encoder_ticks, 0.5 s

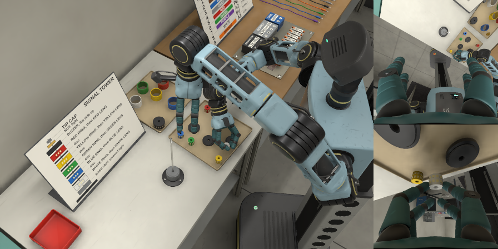R joints 31 50 -52 114 -89 77 19, 331 -85 65, -30 57 -77, -88 -47 0, 20, tips 19 -18 131, 19 18 131, -19 11 129, -19 -11 129. L joints 151 6 -134 55 -26 106 -57, 469 99 515, 0 0 -100, 0 -100 0, 112, tips 19 66 131, 19 -66 131, -19 -66 131, -19 66 131. Torso joints 709. Base. Camera 421 740 1331, 5 -58 -81, -100 -9 0
2403,2613,1452,3341,1039,2928,2264,20,19,-18,131,19,18,131,-19,11,129,-19,-11,129,3765,2119,526,2673,1756,3256,1401,112,19,66,131,19,-66,131,-19,-66,131,-19,66,131,709,0,0,2048

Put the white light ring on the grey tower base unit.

2582,2521,1508,3335,1078,2998,2529,5,19,-12,130,19,10,129,-19,10,129,-19,-11,129,3765,2119,526,2673,1756,3256,1401,112,19,66,131,19,-66,131,-19,-66,131,-19,66,131,709,0,0,2048
